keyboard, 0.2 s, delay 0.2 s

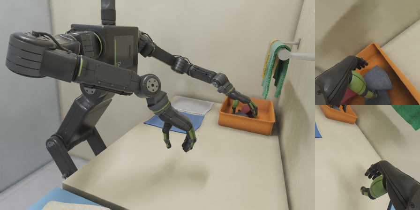R 83 365 644, 0 100 -1, 100 0 6, 34, tips 15 22 124, 21 71 125, 4 71 126, -12 72 121, -27 73 109. L 470 426 1079, 23 97 -10, -89 25 39, 85, tips 15 3 125, 21 -97 126, 4 -97 125, -13 -97 122, -28 -98 106. Base. Camera 1293, 2 34 94, 100 -5 0

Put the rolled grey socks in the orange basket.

L> a2 r15 i1 j2
